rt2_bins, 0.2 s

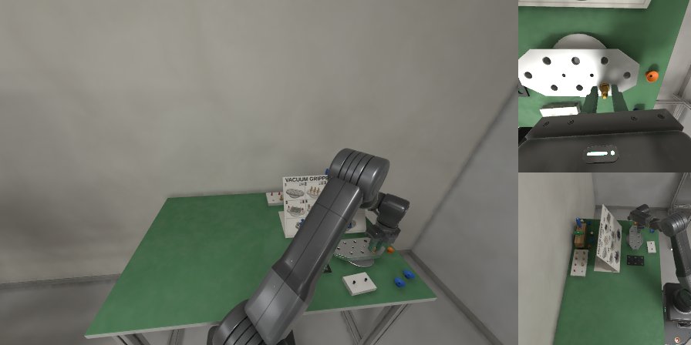R 364 -538 915, 0 0 -100, 11 -99 0, 24. Base. Camera -78 -10 1553, 87 -7 -49, -8 -100 0

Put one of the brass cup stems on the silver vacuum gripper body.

0 128 128 129 128 128 128 198 128 128 128
